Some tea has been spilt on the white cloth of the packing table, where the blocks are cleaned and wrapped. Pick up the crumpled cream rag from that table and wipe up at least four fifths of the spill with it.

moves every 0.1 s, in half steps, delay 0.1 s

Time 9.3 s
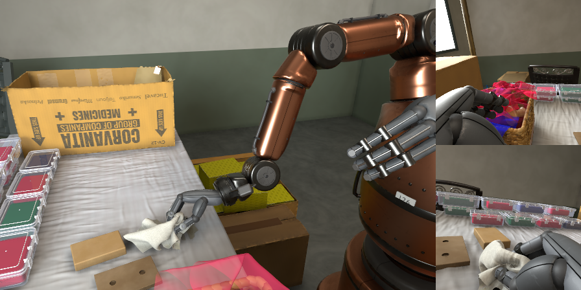C525 R482611385458567439409472531000t515542601i518553607m503544604r489543602e555527438 L544540339434568531557519580080t513510603i518411604m503411605r489410602e636455351

R552504530502500498500
R535504549502504498500
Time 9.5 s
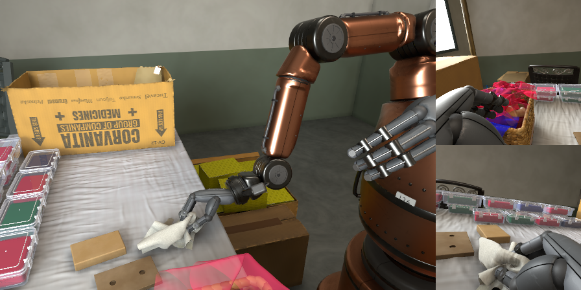C525 R489611386459568439409472530000t515542601i518553607m503544604r489543603e555524438 L545540339434568531557518580080t513510603i518411604m503411605r489410602e636455351

R512504561502508498500
R492504562500510498500
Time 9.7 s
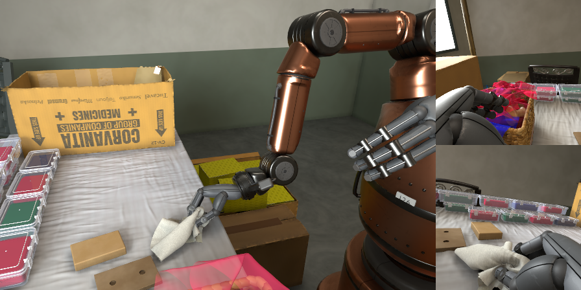C525 R492611392458568440409472532000t515542601i518553607m503544604r490541602e554521439 L545540339434568531557518580080t513510603i518411604m503411605r489410602e636455351

R469504556500512498500
R453502544500512498500
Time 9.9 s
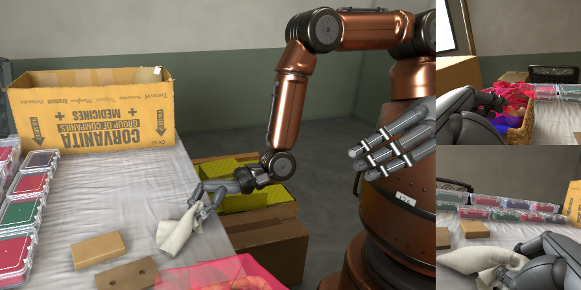C525 R490611398456568441411472535000t515542601i518553607m503544604r490539601e553520442 L545540339434568531557518580080t513510603i518411604m503411605r489410602e636455351

R443502526500508500500
R439502508498506502500
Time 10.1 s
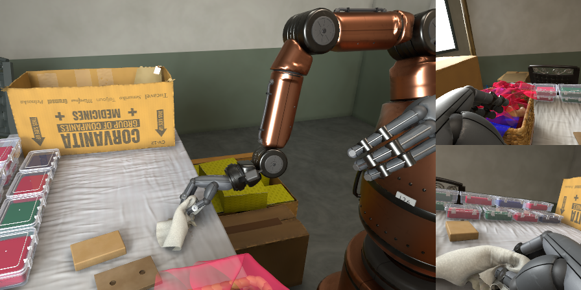C525 R484611402454568443412473539000t515542601i518553607m503544604r490539601e552520444 L545540339434568531557518580080t513510603i518411604m503411605r489410602e636455351

R444502483498502502500
R455502463498498500500
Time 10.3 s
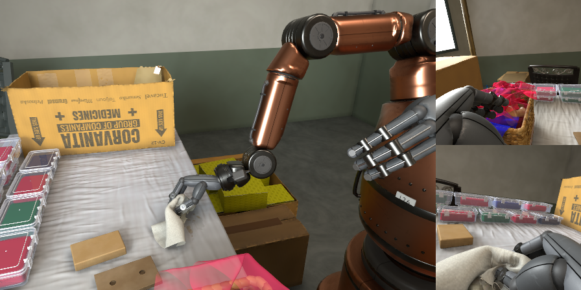C525 R478611402452567444413472540000t515542601i518553607m503544604r490538601e552523445 L545540339434568531557519580080t513510603i518411604m503411605r489410602e636455351

R477502447498494500500
R498502441498492500500
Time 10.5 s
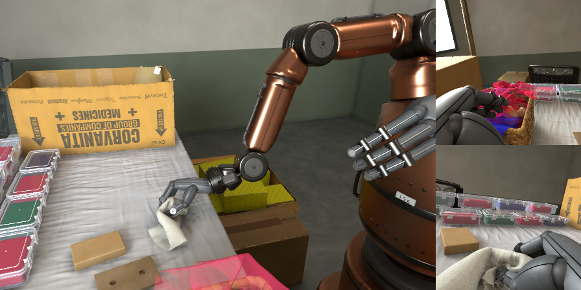C525 R474611397453567442412472539000t515542601i518553607m503544604r490539601e552527444 L545540339434568531557519580080t513510603i518411604m503411605r489410602e636455351

R521502442500490500500
R540504449500488500500
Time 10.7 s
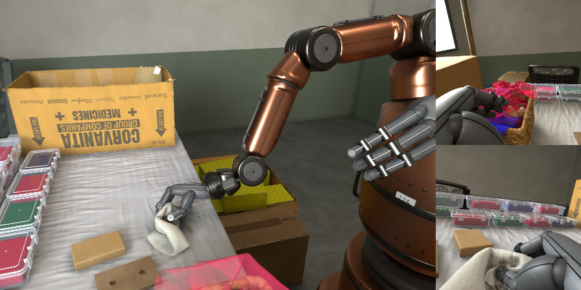C525 R474611391455567441411472537000t515542601i518553607m503544604r490541602e553529441 L544540339434568531557519580080t513510603i518411604m503411605r489410602e636455351

R553504467500490498500
R560504486502494498500
